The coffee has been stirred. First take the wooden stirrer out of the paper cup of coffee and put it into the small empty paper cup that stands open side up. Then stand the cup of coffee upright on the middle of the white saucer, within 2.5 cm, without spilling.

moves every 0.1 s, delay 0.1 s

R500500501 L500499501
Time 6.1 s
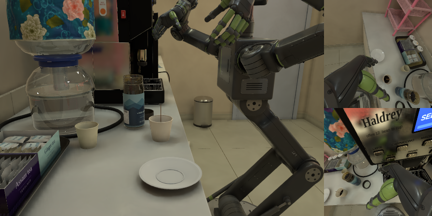C517 R508502558498567426406524524096t515488623i521606624m504606625r487607622l472604602e528503654 L538498443432566531498456590096t515512623i521394624m504394625r487393622l472396602e633495437

Lm500502500
Li498500500m500519499r500511501l500502501
R499499501 Li496500500m500544485r500542494l502524507
Li495500500m502554462r502563467l506554496
Lm502539457r503549448l507560468
Li498500500m502516471r502521458l505536455
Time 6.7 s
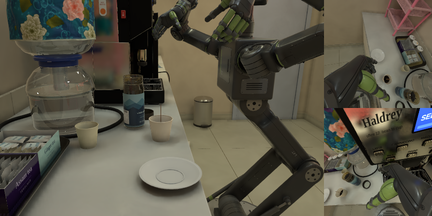C517 R508502558498567426406524524096t515488623i521606624m504606625r487607622l472604602e528503654 L538498443432566531498456590076t515512623i517395624m505448598r489451601l476440605e633495437

Ll501510466
Lm500501494l500499485
Lt500499500i500501500m500500495r500499495
L497502501499502500500t500488501i500511501l501499497
L494505500497505501500t500485501i500513501
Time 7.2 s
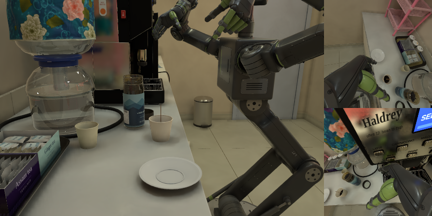C517 R508502558498567426406524524096t515488623i521606624m504606625r487607622l472604602e528503654 L538498443432566531498456590070t515511623i515396624m506456575r490460568l479461561e633496436

L490509500495509501500t500486501i500515501l500500499
L485514499494513501500t500487500i500514500
L483517500492515502500t500487500i500513500
L482518500491516502500t500487500i500512500
L483519500491516502500t500489500i500512500
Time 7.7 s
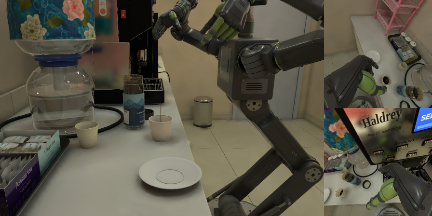C517 R508502558498567426406524524096t515488623i521606624m504606625r487607622l472604602e528503654 L531506442438569537519467593034t515488624i515420625m506456574r490460566l478461560e628505429

L483519500492516502500t500491500i500510500
L484519500492516502500t500493500i500505500
L484519500492516502500t500498500i500503500
L485519501491516502500t500501500i500501500
L485520502491516502500t500494498i500508498m500500499r500500499l501500499
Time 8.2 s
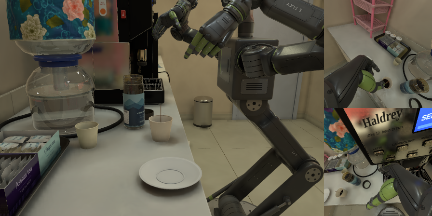C517 R508502558498567426406524524096t515488623i521606624m504606625r487607622l472604602e528503654 L522517441448573544548483586018t515477625i516431625m506456574r490460566l478461560e625514425

L485521502492516502500t500498500i500501500m501500500r500501500l501500500
L485521503492516502500t500492499i500507499m500500499r500500499l500500499
L486521503492516503500t500502501i500498501m500500501r500500501l500500501
L486522504491516503500t500502500i500497500
L487523505491516502500i499495501
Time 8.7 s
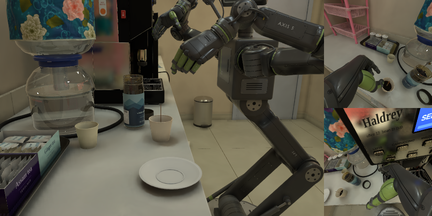C517 R508502558498567426406524524096t515488623i521606624m504606625r487607622l472604602e528503654 L514529442459579546573498569012t515473624i516435625m506457574r490460566l479461559e623518423

L487524506492516502500t500501500
L487525507492516502500
L488525507491516502500
L489523507492514502500
L491519507494512502500
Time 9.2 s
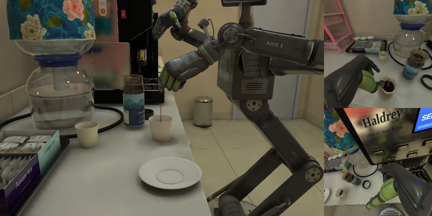C517 R508502558498567426406524524096t515488623i521606624m504606625r487607622l472604602e528503654 L508544445470585544590510543016t515475624i515432626m506457575r490460566l479461560e618519421

L494514507495509502500
L496509505496506501500
L498505503
hold
L500499501500500500500
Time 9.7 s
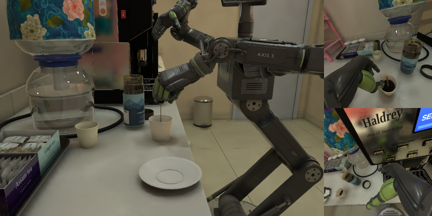C517 R508502558498567426406524524096t515488623i521606624m504606625r487607622l472604602e528503654 L505550447474587541594514530016t515475624i515432626m506457575r490460566l479461560e615520419

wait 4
L501498502
hold
L500498502
hold
hold
L499505506t500495500i500507499
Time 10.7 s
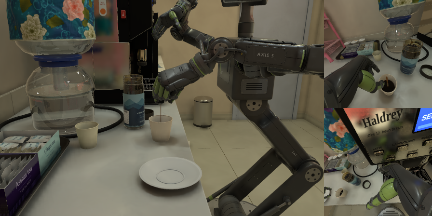C517 R508502558498567426406524524096t515488623i521606624m504606625r487607622l472604602e528503654 L505550447474587541594514530016t515475624i515432626m506457575r490460566l479461560e615520419

L497510511
L497514514i501506500
L497515513t500496500i501504500
L498512510i501504500
L498508507t500496500i500505500
